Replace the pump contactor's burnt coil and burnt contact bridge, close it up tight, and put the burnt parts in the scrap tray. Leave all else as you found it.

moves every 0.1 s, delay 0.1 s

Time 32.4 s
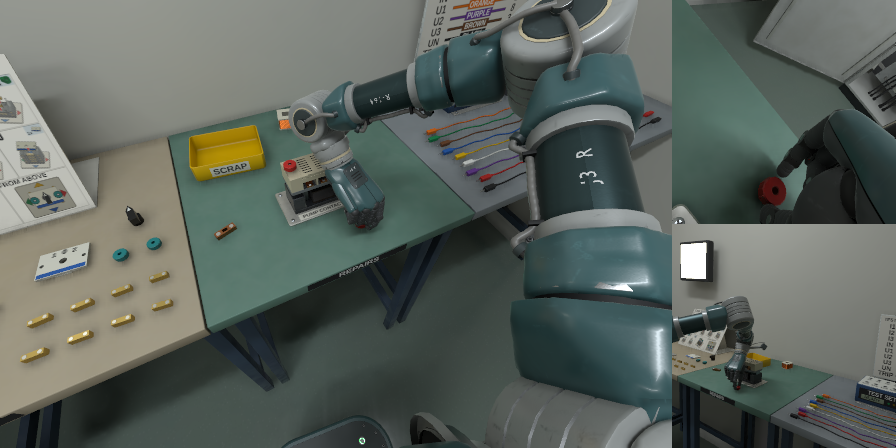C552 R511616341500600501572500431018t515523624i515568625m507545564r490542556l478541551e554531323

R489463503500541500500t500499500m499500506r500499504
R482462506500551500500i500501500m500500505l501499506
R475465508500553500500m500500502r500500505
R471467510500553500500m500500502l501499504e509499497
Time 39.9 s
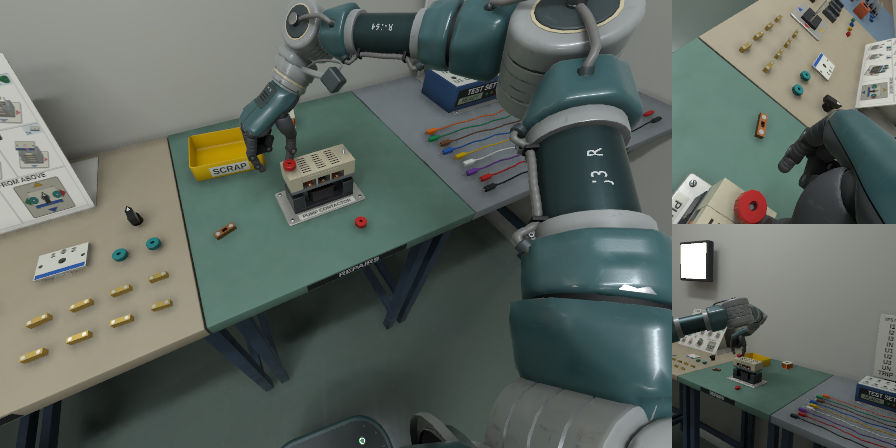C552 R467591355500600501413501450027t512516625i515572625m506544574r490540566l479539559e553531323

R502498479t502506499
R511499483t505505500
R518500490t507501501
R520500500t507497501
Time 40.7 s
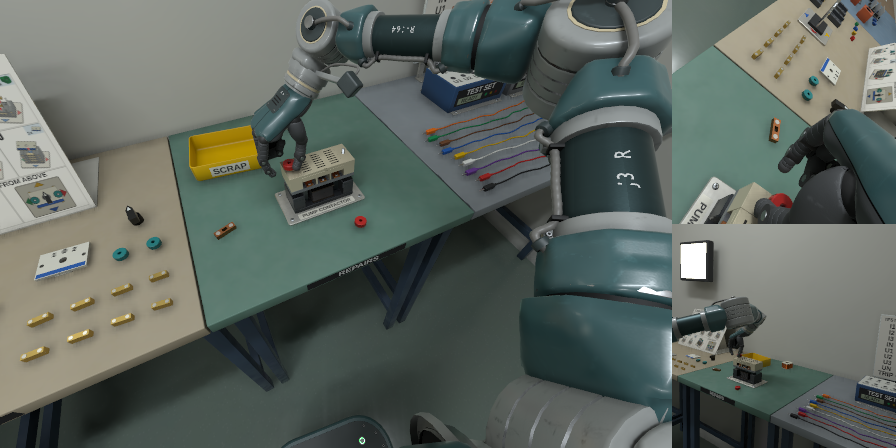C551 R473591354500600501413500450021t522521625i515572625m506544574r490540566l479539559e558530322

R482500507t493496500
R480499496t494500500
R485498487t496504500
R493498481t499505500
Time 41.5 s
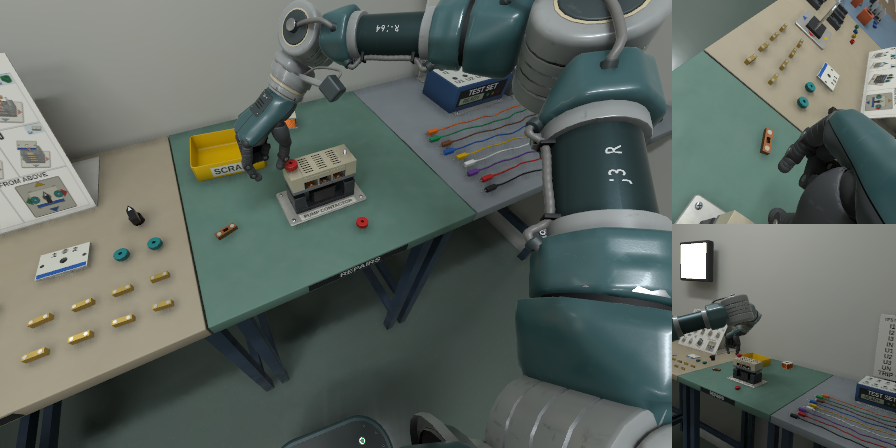C552 R470590348500600501414501450014t511528623i515572625m506544574r490540566l479539559e559529321

R517501511t508495501
R509501518t504491502
R504501517t499490502
R504502512t495490501
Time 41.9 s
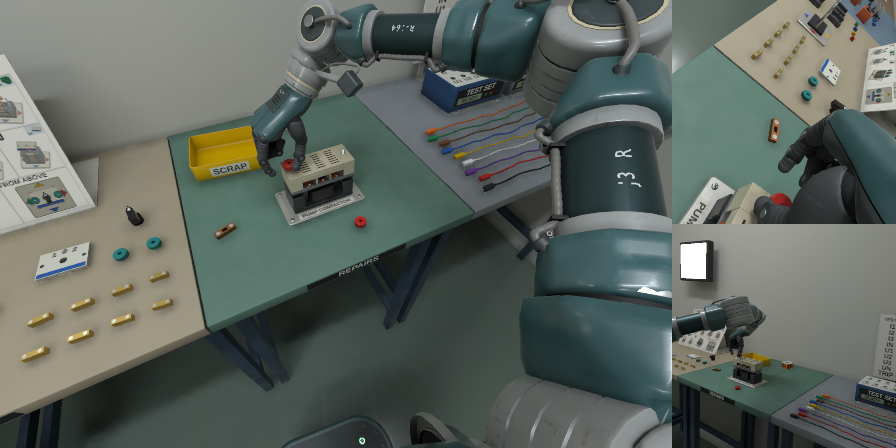C551 R474591353500600501413500450017t523526624i515572625m506544574r490540566l479539559e559530321

R504501505t493494500
R503500500t495500500
Rt497503500
hold
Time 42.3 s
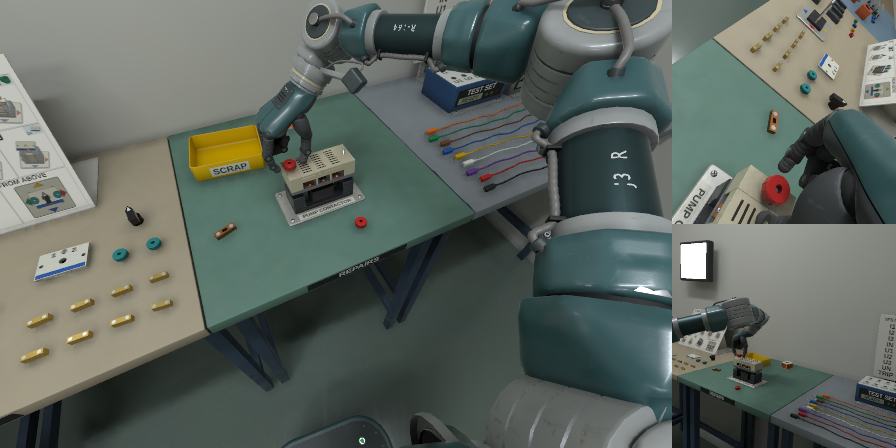C552 R475591355500600501413500450024t516519625i515572625m506544574r490540566l479539559e559531321

hold
R489499502
R479498503500499500500
R476499498
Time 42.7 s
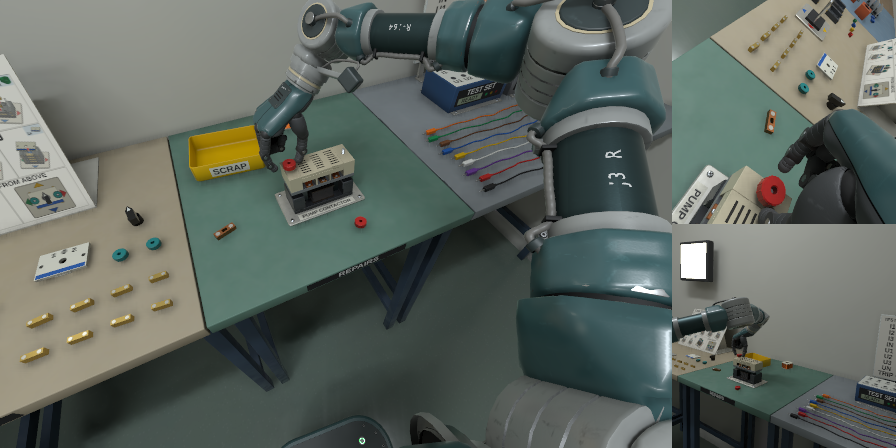C552 R472591356500600501413500450021t515521625i515572625m506544574r490540566l479539559e557531322

R481499491
R489499483t501504499
R497499479
R507499481t504504500
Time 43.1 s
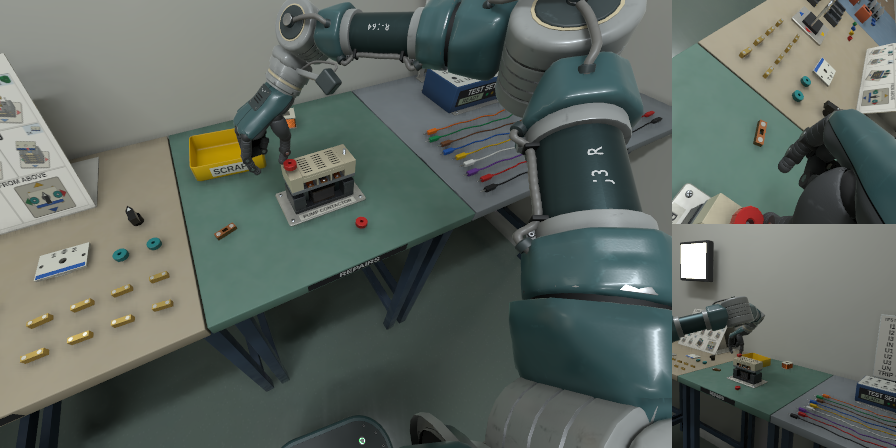C552 R466591352500600501414501449022t511521624i515572625m506544574r490540566l479539559e553530322

R515500486t507501500
R520501496
R519501506t505495501
R512500515t502492502e501501500
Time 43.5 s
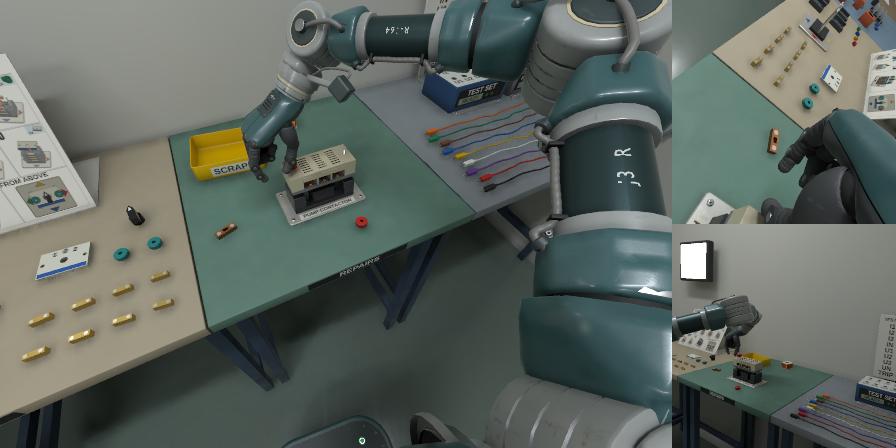C551 R472591349500600501414500449013t518529623i515572625m506544574r490540566l479539559e559529321

R504501519t499491502
R493500517t496491501
R485500512t492494501
R481499502t492499500
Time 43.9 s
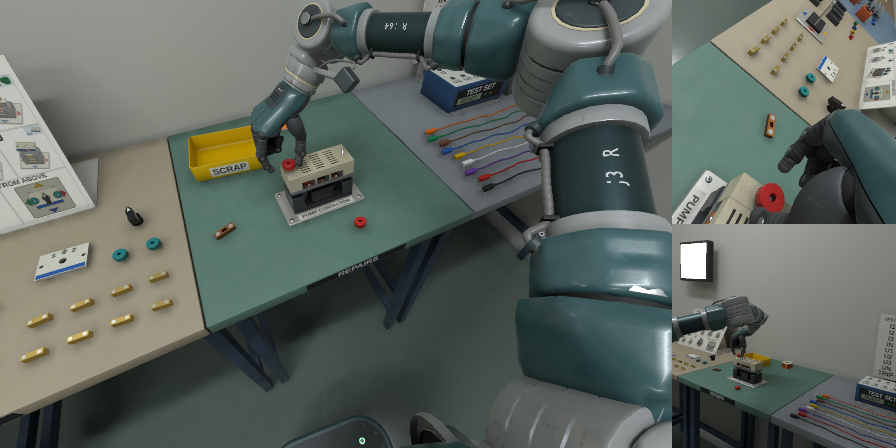C552 R472591355500600500414500449026t521517625i515572625m506544574r490540566l479539559e556530322

R482499492t493504500
R489499484t497505499
R497499480t500507499
R508499481t503506499
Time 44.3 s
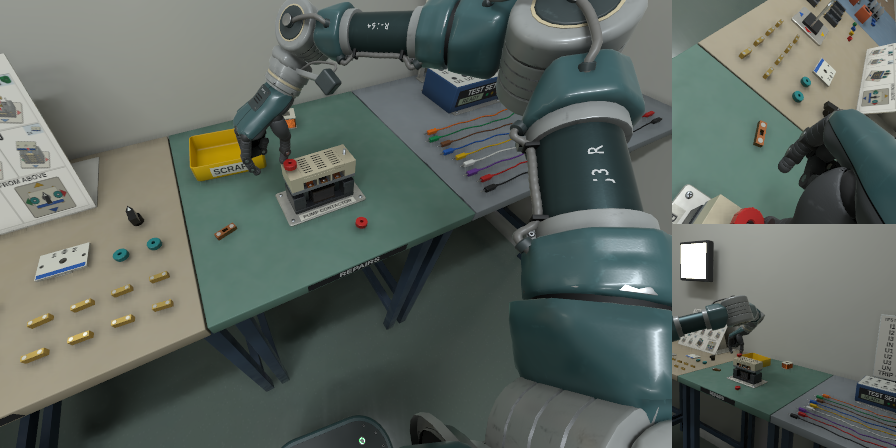C552 R466591351500600501414501449023t508519624i515572625m506544574r490540566l479539559e554529322

R515499486t507504500
R519500496t508499501
R519501506t507495502
R513501515t504491502
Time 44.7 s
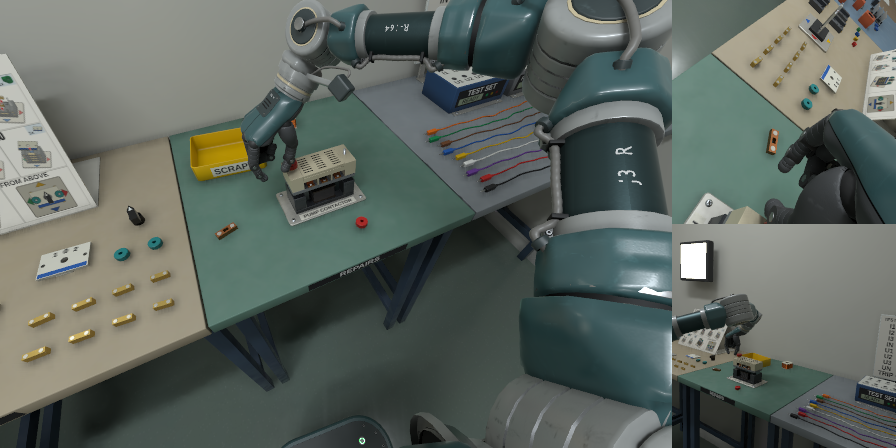C551 R471590349500600501414500449012t515531623i515572625m506544574r490540566l479539559e559529321

R505501520t500488502
R493501518t497489502
R485500512t493493501
R481499502t493498500
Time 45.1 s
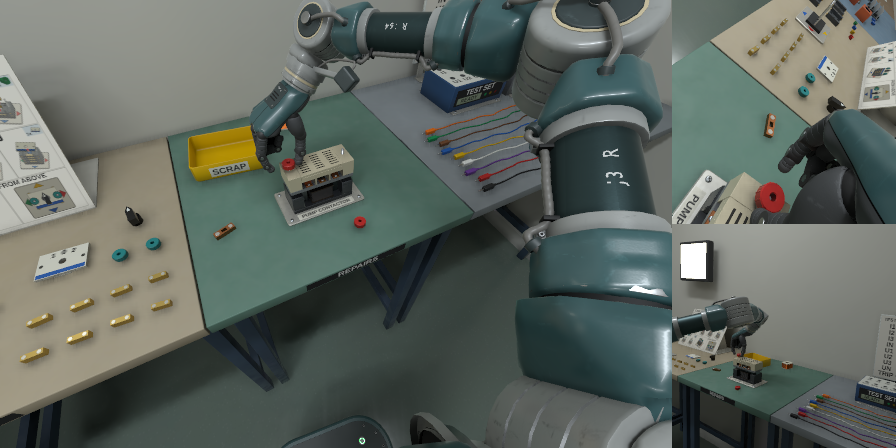C552 R471591356500600500414500449027t518516625i515572625m506544574r490540566l479539559e554531322

R482499492t495502499
R489499484t498504499
R498499480t501507499
R508499481t503506500
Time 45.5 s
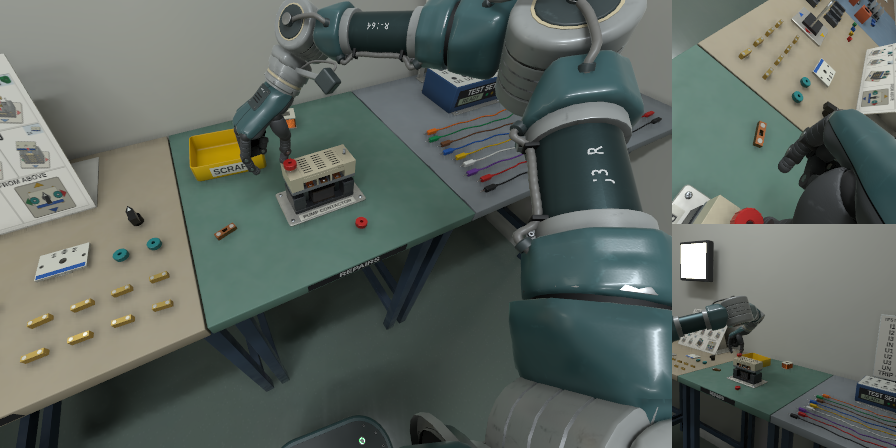C552 R466590352500600501414501449026t509517624i515572625m506544574r490540566l479539559e553530322

R515500485t508505500
R520500495t510500501
R520501506t508496501
R513501515t505492502
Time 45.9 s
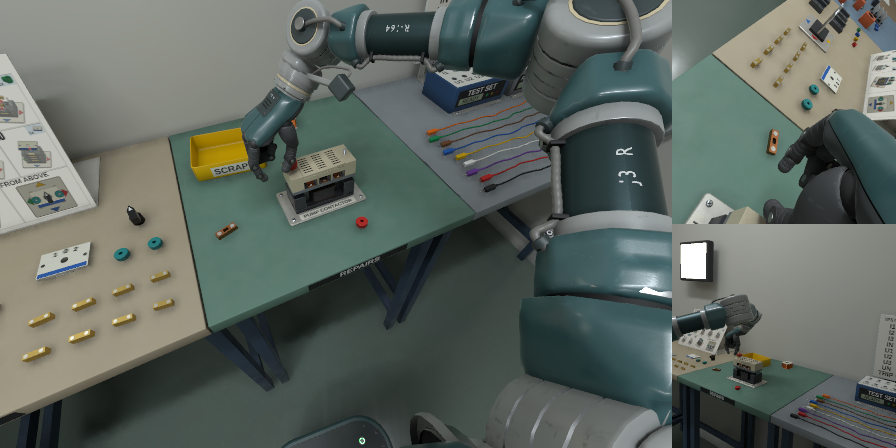C551 R472590349500600501414500449013t516530623i515572625m506544574r490540566l479539559e559529321

R506501519t500490502
R502501514t498494501
R503501506t497498500
R504500501t497501500
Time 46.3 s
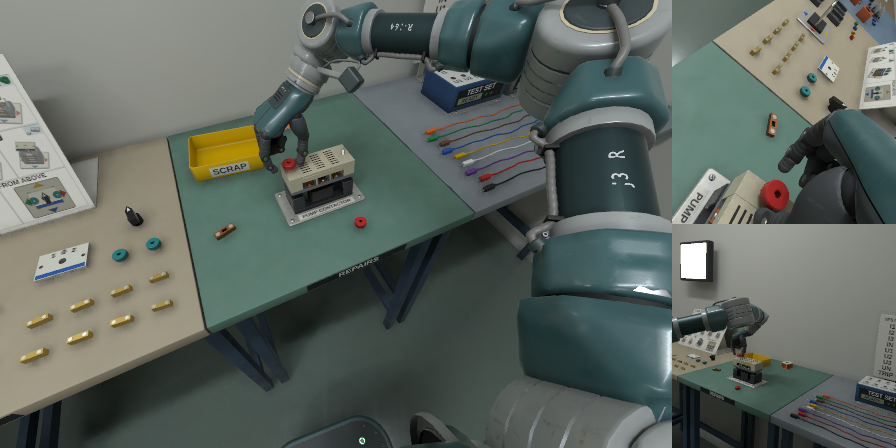C552 R474591355500600500414500449023t518520625i515572625m506544574r490540566l479539559e559531321

hold
Rt498502500
hold
Rt500504499i500497500
Rt500506499i500495500
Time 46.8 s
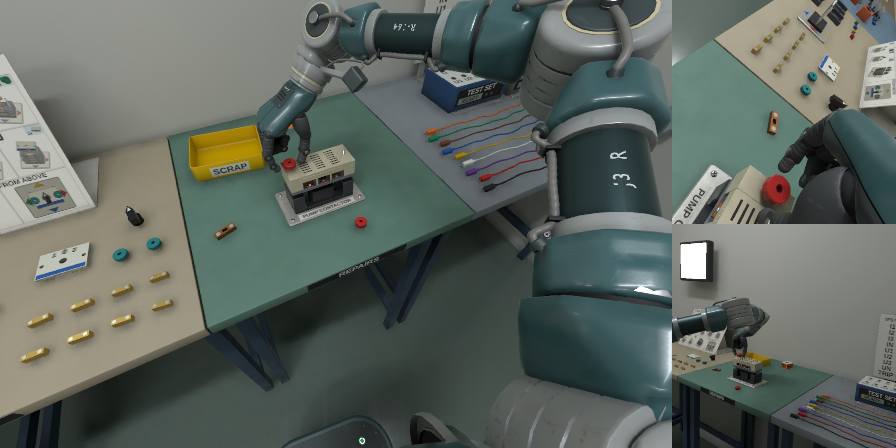C552 R475591355500600501414500449021t515522625i515572625m506544574r490540566l479539559e559531321

R499500499
Rt500504500i500495500
Ri500495500
Rt500498500i500495500
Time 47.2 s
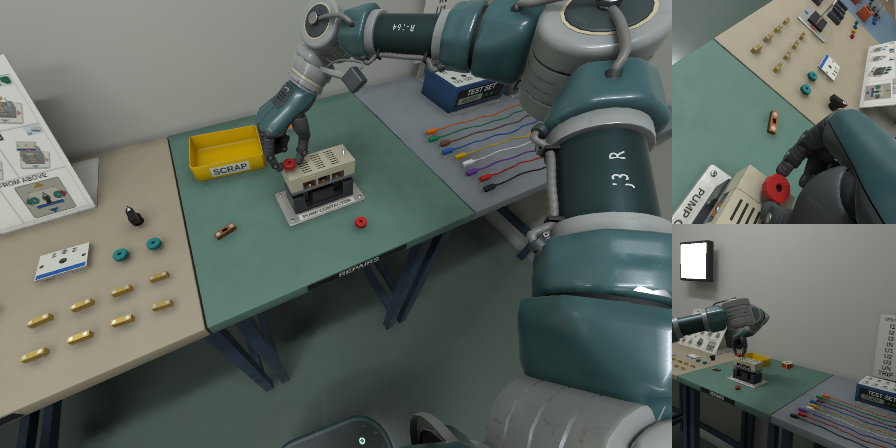C552 R475591355500600501414500449013t515527624i515566625m506544574r490540566l479539559e559531322

Rt499500500i500499500
Rt500506499i500495499m500500499r500500499
Rt501512497i502490496m500500497r500500497l500500498
Rt501514496i502486495
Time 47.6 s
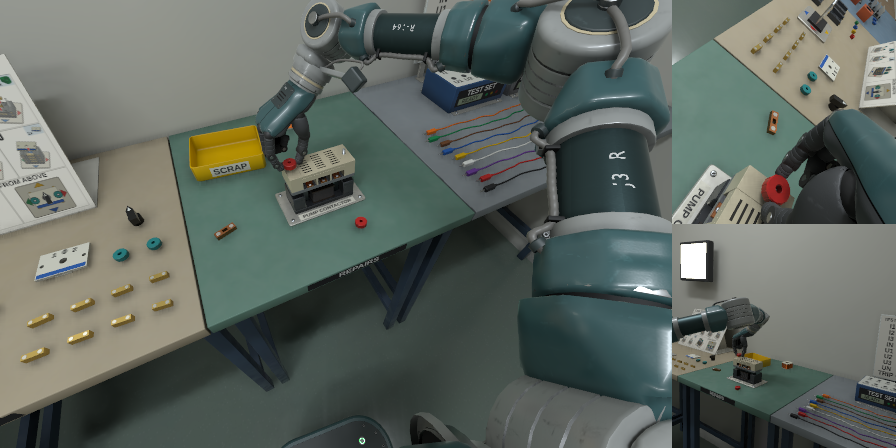C552 R475591355500600501414500449011t515528624i515563625m506544573r490540565l479539559e559531321

R499499498500498500500m500500497r500500497l501500497
R500499498501485500500t501513497m500500497r500500497
R500499499501470500500i502487496m500500497r500500497l501500498e473507508
R499500499500464500500m500500497r500500497l500500498
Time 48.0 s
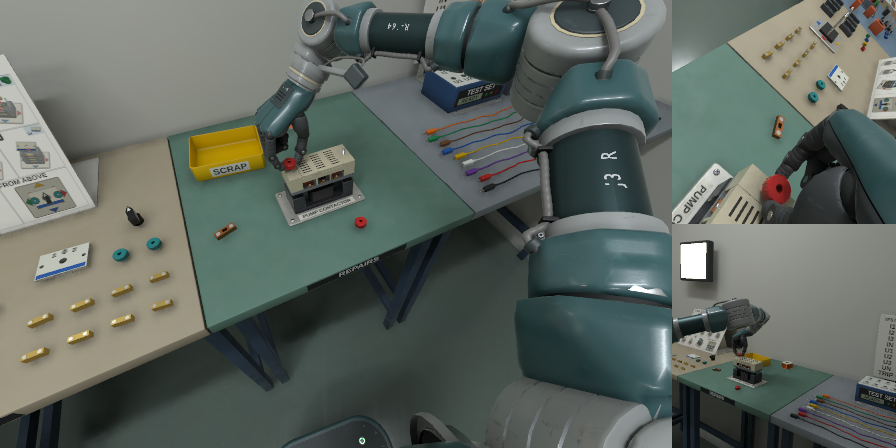C552 R475591355500600501422501437010t515529624i515563625m506544569r490540561l479539556e557532322

R499499498500463499500
R500499498500463499500m500500497r500501497l500500498
R500499498500463499500
R500500498500463499500m500500497l500501498
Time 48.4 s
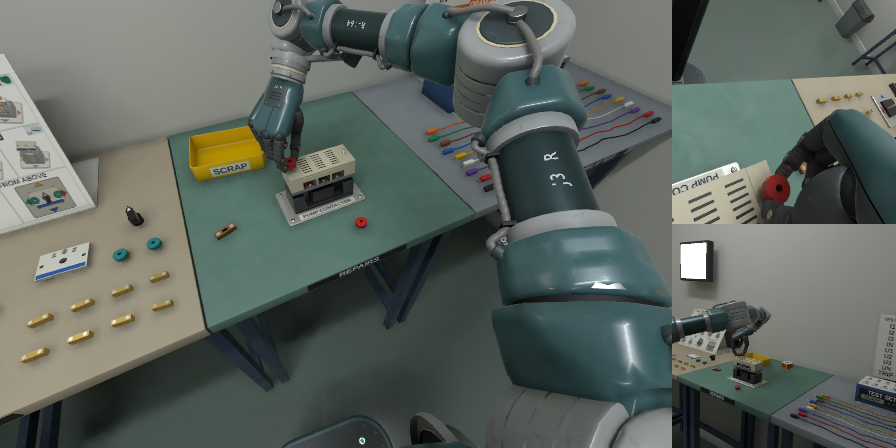C552 R475591355500600501466501406010t516529624i516563625m506544566r490540558l479540553e543535325

R500499499500464500500
R500499499500472500500m500501498r499501499l500501499
R500500499500481499500
R500498498500490499500
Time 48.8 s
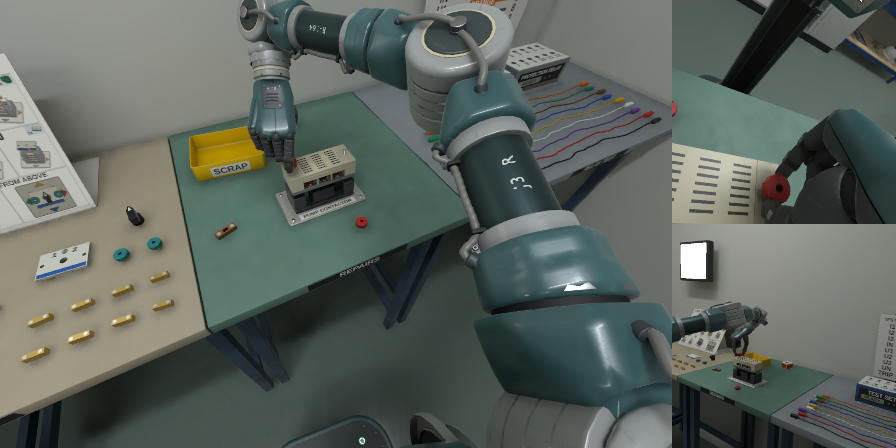C552 R476591355499600501511501401010t516529624i515563625m506545563r490541557l478541552e530537326

R500497498r500502499l500501499
R500497499
hold
hold
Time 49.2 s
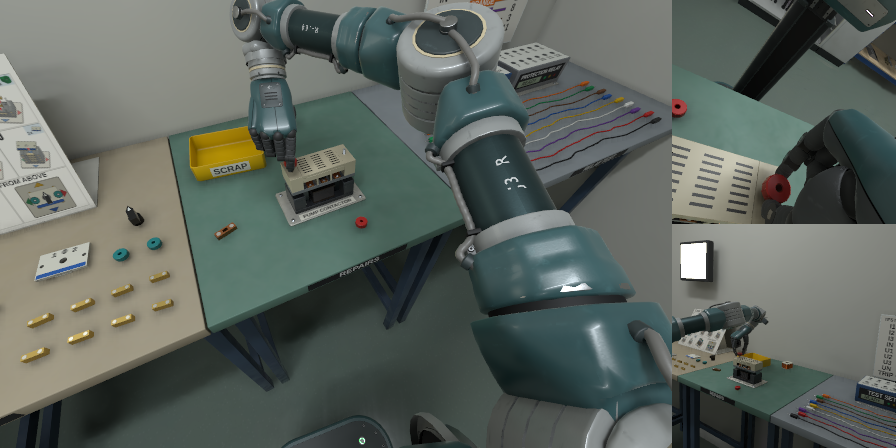C552 R476590355500600500516500401010t515529624i515563625m506545563r490543556l478542551e528537325

hold
R500489498501498500500
R499480497501496500500e494489497
R497481492500491500500e490484495
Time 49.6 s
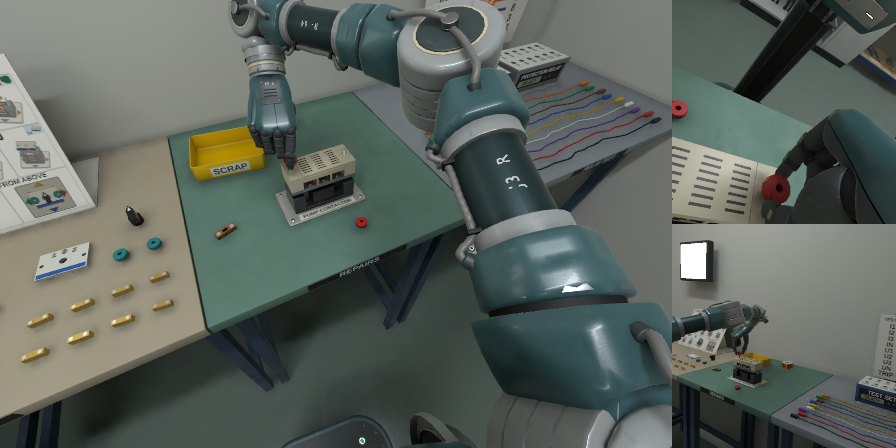C552 R476587355500600501518501402010t515529624i515563625m506545563r490543556l478542551e528536325

R494490487500486500500e489485494
R492503481500478500500e489491496
R491513478500472499500
R491518478500469499500
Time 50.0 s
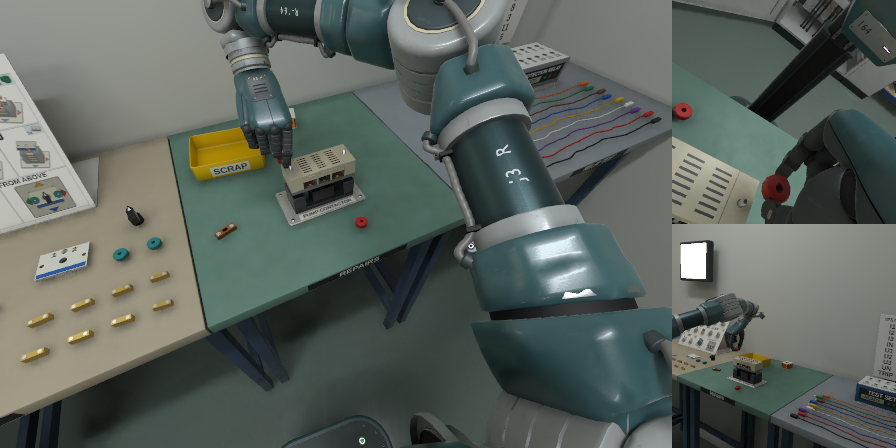C552 R474585350500600501542501409010t515529624i515563625m506545563r490543556l478542551e525529323

R491519479500468500500
R492518481500468500500
R493518482500468500500
R493517482500468500500
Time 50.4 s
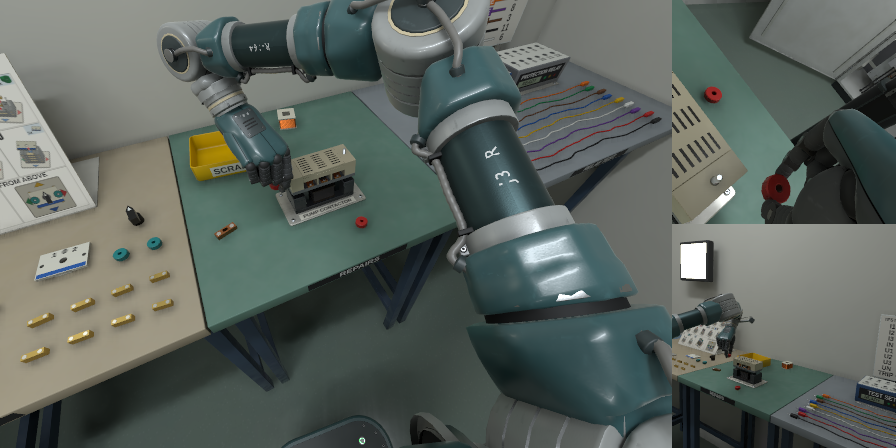C552 R470593342500600501579501438010t515529624i515563625m506545563r490543556l478542551e521529322

R493518482500468499500e491498497
R492518482500468499500
R492519481500468500500
R492521481500468500500
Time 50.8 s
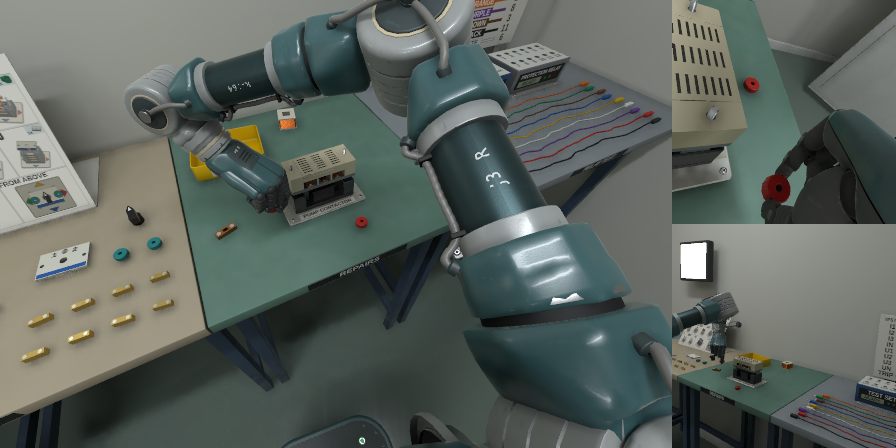C552 R468601334500600501598500481010t515529624i515563625m506545563r490543556l478542551e518529322

R493524482500468500500
R494529486500472500500
R496531491500478500500
R498526495500487500500
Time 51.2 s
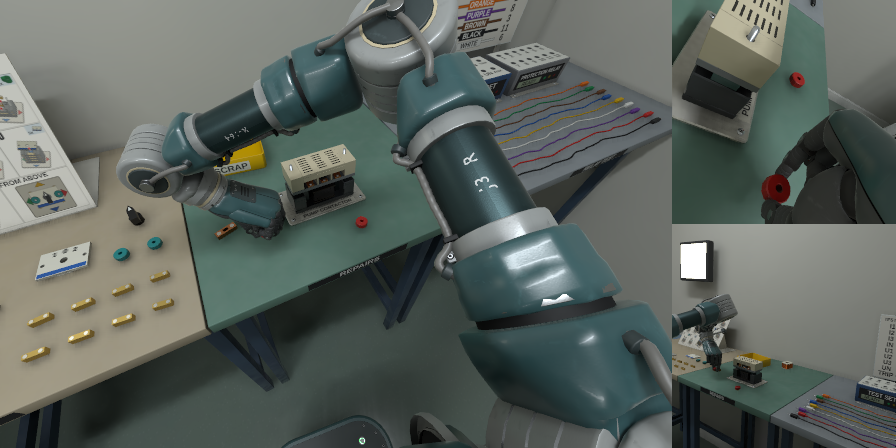C551 R465612328500600501597500524010t515529624i515563625m506545563r490543556l478542551e515531322

R499517498
R500508499
hold
hold
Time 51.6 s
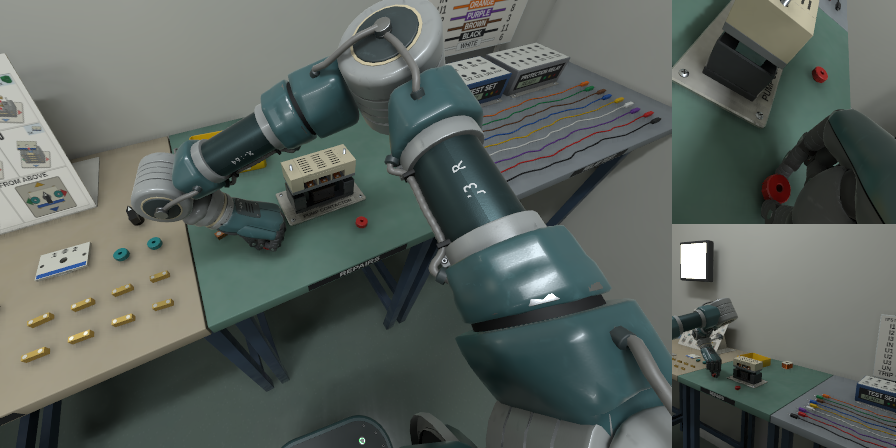C551 R465619328499600500595500532010t515529624i515563625m506545563r490543556l478542551e514535322

Rt500507498i501493498
R500499499t499500500i500499500
Rt500499500i500501500
R499498499t500499500i500502500
Rt500498500i500502500
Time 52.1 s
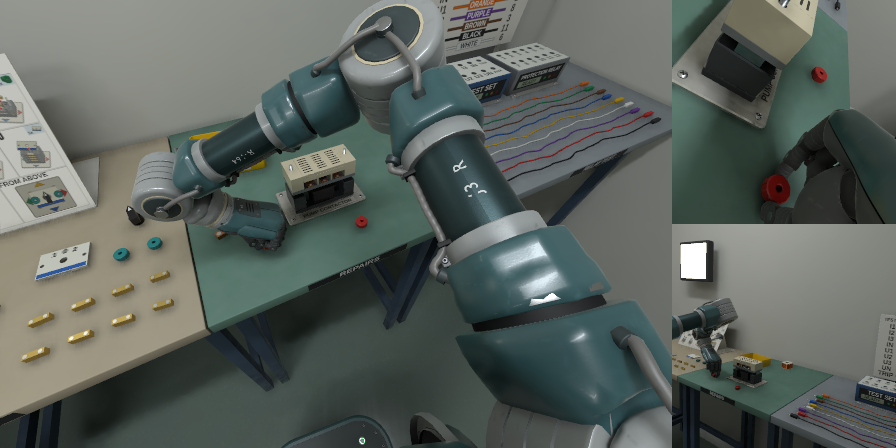C552 R465618328499600500595500531013t515527624i515565625m506545563r490543556l478542551e514535322

R499497499t500498500i500502500
R500490498500498500500t500492500i500508500m500499504r500499504l500499503
R501479499500494500500t500487500i500514500m500499506
R503467503500485500500t500483500i500517500m500500506r500498506l501498506
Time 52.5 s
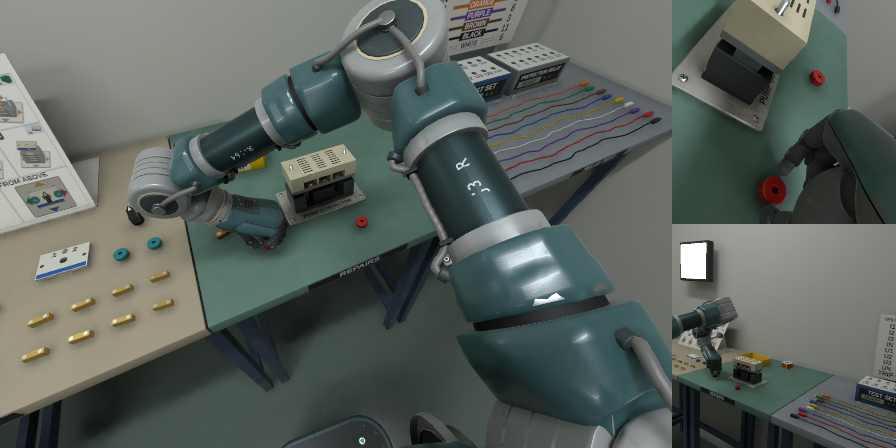C552 R465615328499600500594501533021t515522624i515571625m506544565r490542558l478541552e515534322

R506458508500475500500t500486500i500514500m500500506r500500504l500499503e521468494
R509457510500469499500t500491500m500500505r500501503l500500503
R510461512501467499500i500504500m500499504r500500502l500500502
R510466513500467500500
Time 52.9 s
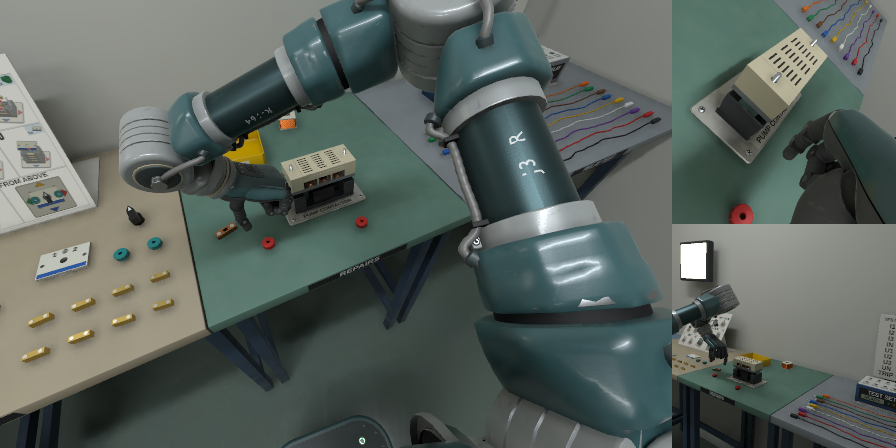C551 R468599332500600500576500565045t515506624i515588625m506544573r490542563l478540557e523522320

R510469514500467500500r500499501l501500501
R512477516500468500500r500499501l501500501
R515485520500468500500r500499501
R518492524500468499500r500499501e551504495
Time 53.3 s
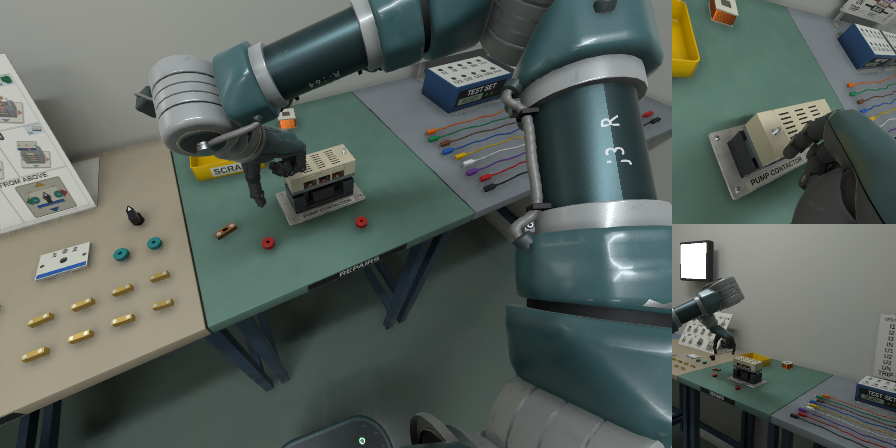C551 R472587339499600500537500593046t515505624i515589625m506543574r490541565l479540559e541515318

R520497527501468499500r500500501l500499501e553509494
R521498528501467500500e554516493
R522498530500467500500e553520491
R523501530500470500500e545521490
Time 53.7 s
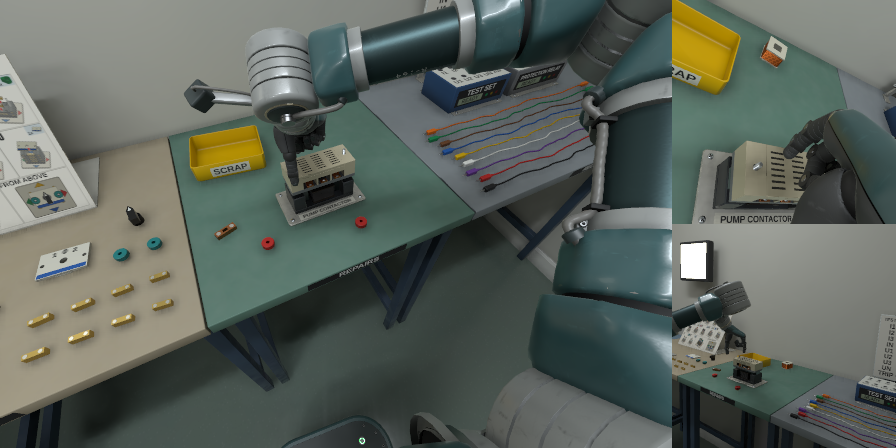C551 R482586353500600501485499599046t515505624i515589625m506543574r490540566l479539560e568521315

R520505527500475500500
R513515518500481500500
R506524509501487500500
R502524502501493500500
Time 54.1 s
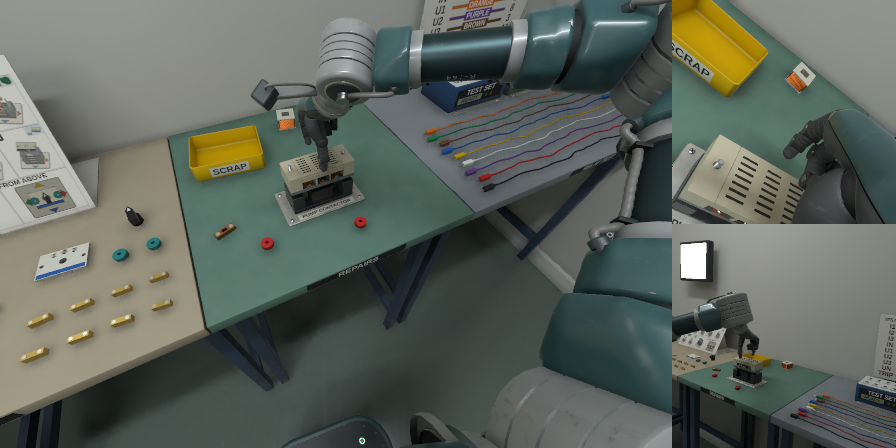C552 R488590361500600500458500591046t515505624i515589625m506543574r490540566l479539560e577527313

R500517499
hold
R499502498
hold
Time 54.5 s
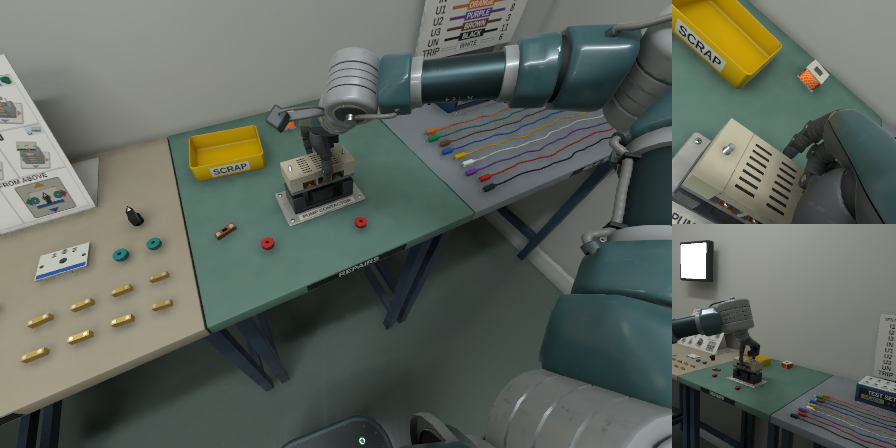C552 R488596361500600501455499589046t515505624i515589625m506543574r490540566l479539560e578531313

hold
R500500500t500505500i500495500
hold
R499499500i500495500
R499499499t500504500i500495500
Rt500504500i500495500
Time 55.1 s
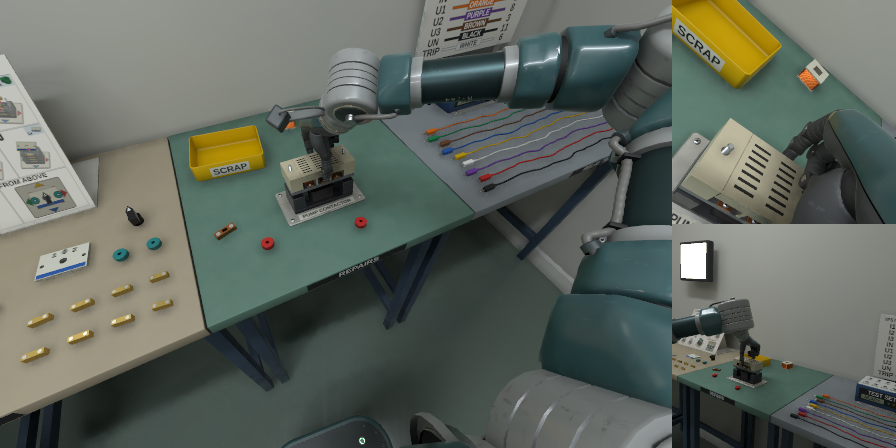C552 R488596362500600501455499589039t515509624i515584625m506543574r490540566l479539560e578531313

Rt500504500i500495500
hold
Rt501511499i501488499m500500498r500500498l500501498
Rt501519498i501481497m500500497r500500497l501500497
Rt501520498i502480497m500500497r500500497l501501497
Rt501521497i502478496m500500497r500500497l501501497
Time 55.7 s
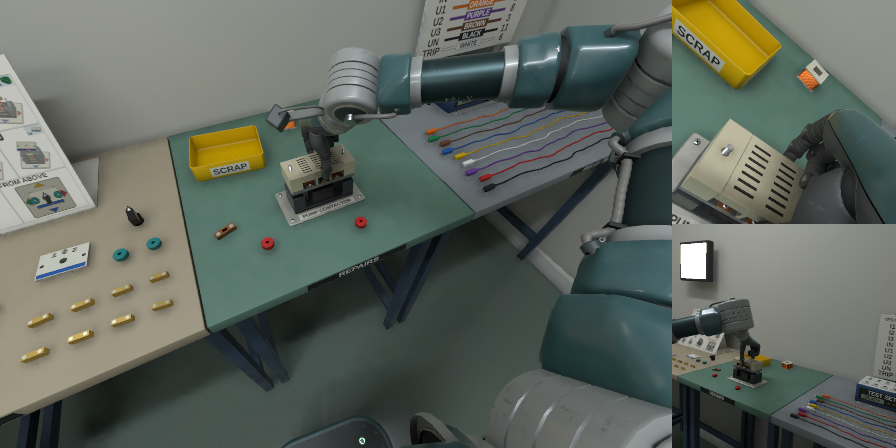C552 R488596362500600501455499589034t515512624i515579625m506543572r490540564l479539557e578531313

Rm500500497r500500497
R499498499m500500497r500500497l500500498
R499490499m500500497r500500497l500500498
R499481499
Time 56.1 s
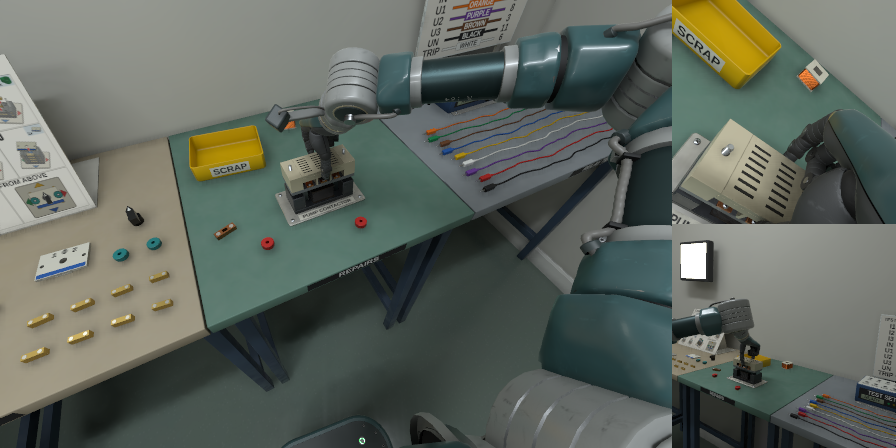C552 R488596362500600501455499589034t515512624i515579625m507543568r490540560l479540554e578530313

R499472498m500500497r500501497l500501498
R500467498
R503464501e502486493
R507467504m500501498r499501499l500501499
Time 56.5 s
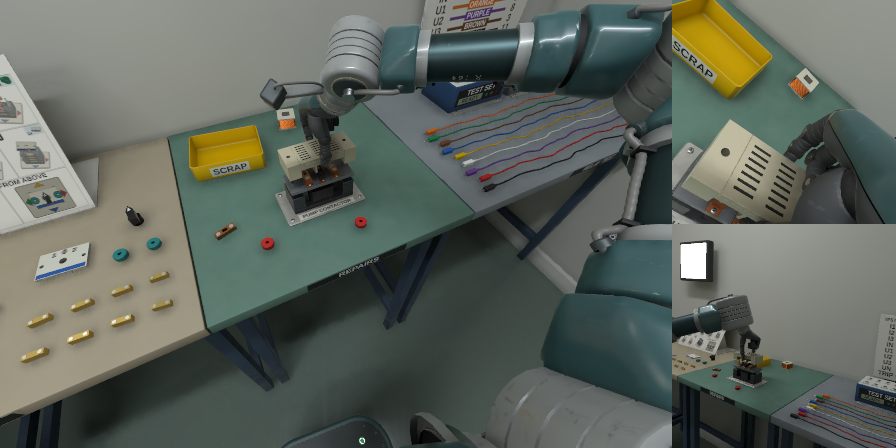C552 R488586362500600501455499589034t515512624i515579625m507543565r490541557l479541552e579528312

R518477511
R530490518
R540498525t501521497m500501499r500502499
R544502528
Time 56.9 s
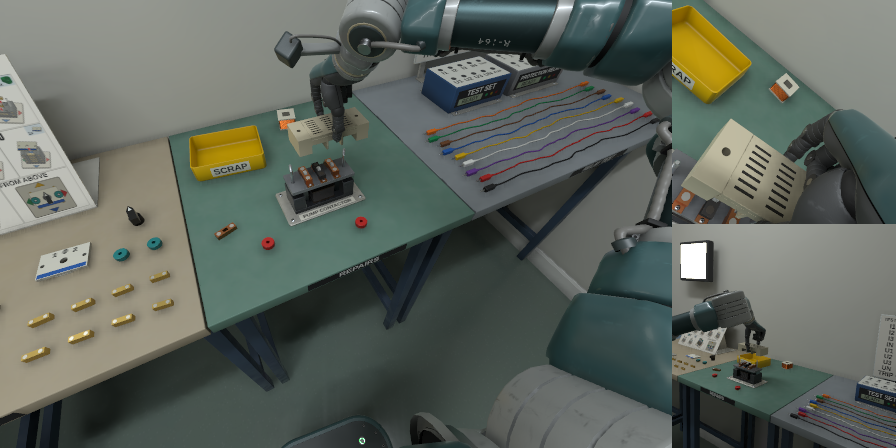C552 R498577368500600501455499589034t515512624i515579625m507544563r490542556l478542551e586528307

R545507529e518514491
R543514527e515514492
R536526523e512516495
R529539518
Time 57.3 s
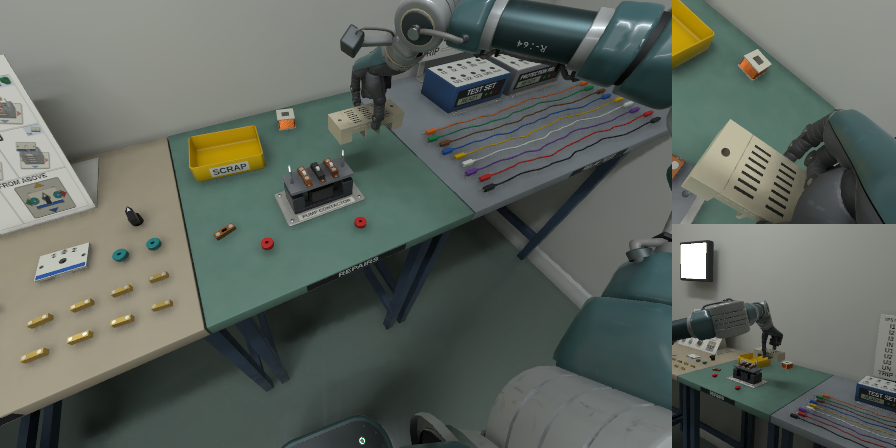C552 R517581381500600501455499589035t515512625i515579625m507545562r490543556l478542551e592534304

R523547514
R519550511
R513548507
R507543504
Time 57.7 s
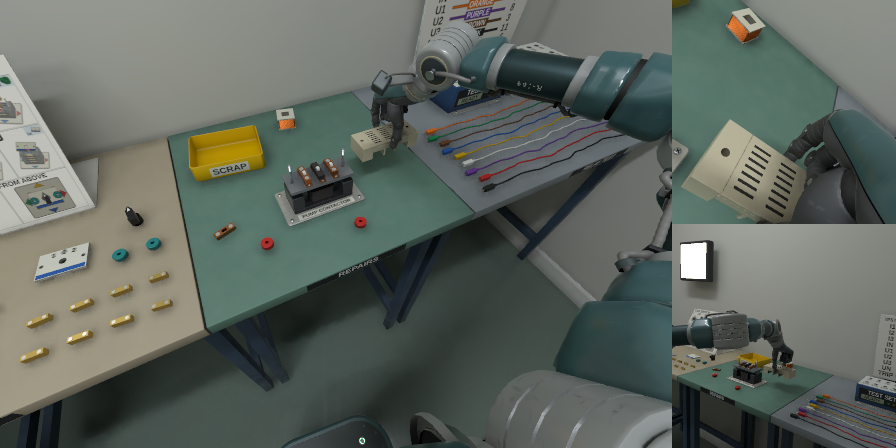C552 R525599387500600501455499589035t515512625i515579625m507545562r490543556l478542551e594540304

R502531501e496507505
R500519499
R499507498
hold
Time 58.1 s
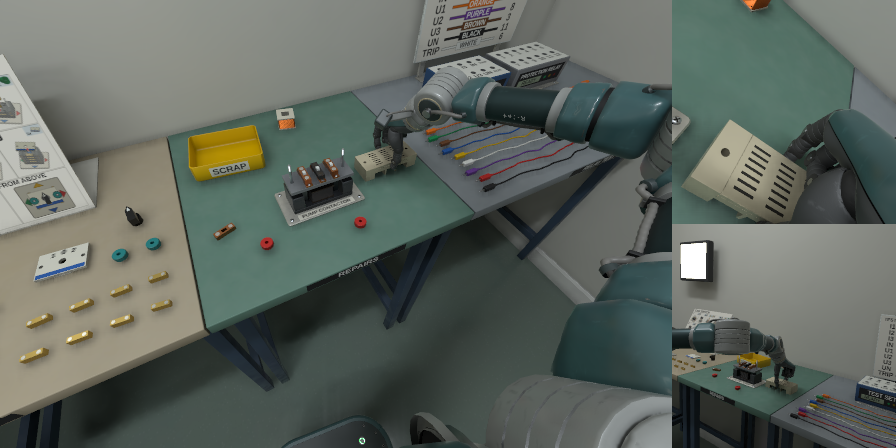C552 R527613388500600501455499589035t515512625i515579625m507545562r490543556l478542551e593544306

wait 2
Rt501516498i502484498
Rt500505500i500494500
Rt500499500i500501500
R499497499t500499500i500501500
R499488499t500498500i500501500
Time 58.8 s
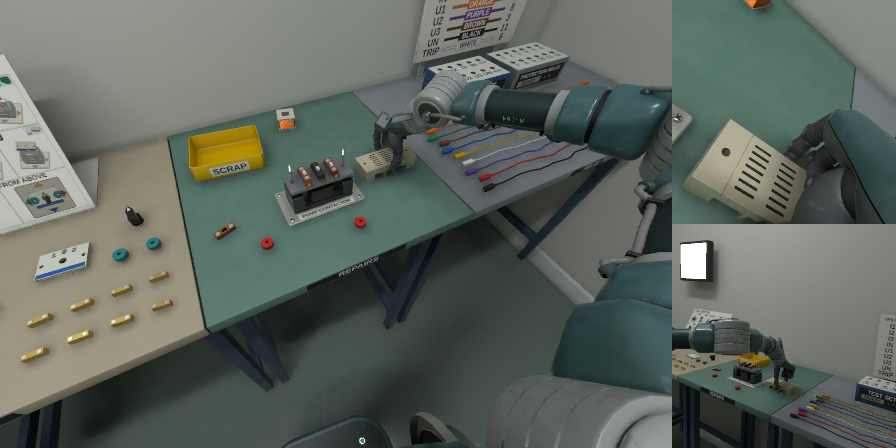C552 R528614388500600501455499589037t515511625i515581626m507545562r490543556l478542551e593544306

R498477498t500498500i500502500
R492470493500500500500t500495500i500506500m500499502r500499501l500499501
R484468488i500507500m500499506r500499502l500500503
R471472480r500498506l500499504
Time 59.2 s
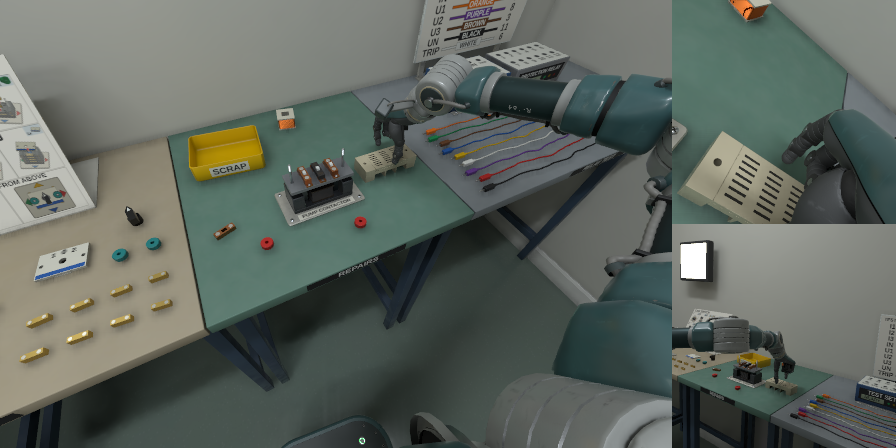C552 R526605387500600501455499589043t514507625i515586626m507544564r490543556l478541552e593541305

R460478474m500500506r500499504
R455481470m500500506r500497504l501497504e486485508
R455481470r500498504l501498503e483483509
R455481470m500500503l501499503e481483510
